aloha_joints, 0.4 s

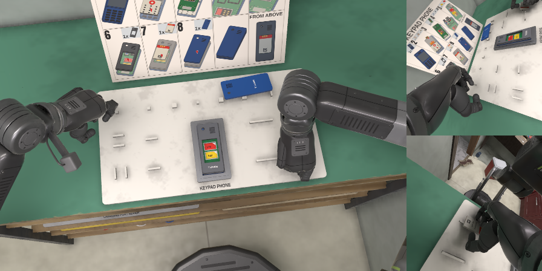R joints 109 41 -97 105 116 -101 -113, 415 -192 12, 23 -8 -97, -97 0 -23, 23, tips 16 20 106, 17 73 108, 6 44 74, -10 40 66, -21 39 60. L joints 78 56 -44 106 88 -82 -6, 512 230 85, -1 0 -100, -64 76 1, 13, tips 18 -27 107, 17 -67 108, 7 -43 74, -10 -40 66, -21 -39 59. Torso joints 172. Base. Camera 210 44 892, 30 -3 -95, -13 -99 -1
[1.354, 0.977, -0.776, 1.843, 1.538, -1.430, -0.104, 0.14, 0.018, -0.027, 0.107, 0.017, -0.067, 0.108, 0.007, -0.043, 0.074, -0.010, -0.040, 0.066, -0.021, -0.039, 0.059, 1.908, 0.718, -1.700, 1.840, 2.021, -1.754, -1.969, 0.24, 0.016, 0.020, 0.106, 0.017, 0.073, 0.108, 0.006, 0.044, 0.074, -0.010, 0.040, 0.066, -0.021, 0.039, 0.060, 0.172, 0.000, 0.000, 0.000]

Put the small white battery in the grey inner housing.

[1.354, 0.977, -0.777, 1.843, 1.538, -1.430, -0.104, 0.14, 0.018, -0.027, 0.107, 0.017, -0.067, 0.108, 0.007, -0.043, 0.074, -0.010, -0.040, 0.065, -0.021, -0.039, 0.059, 1.905, 0.717, -1.703, 1.838, 2.018, -1.754, -1.964, 0.25, 0.016, 0.020, 0.106, 0.017, 0.073, 0.108, 0.006, 0.043, 0.074, -0.010, 0.040, 0.066, -0.021, 0.039, 0.060, 0.172, 0.000, 0.000, 0.000]
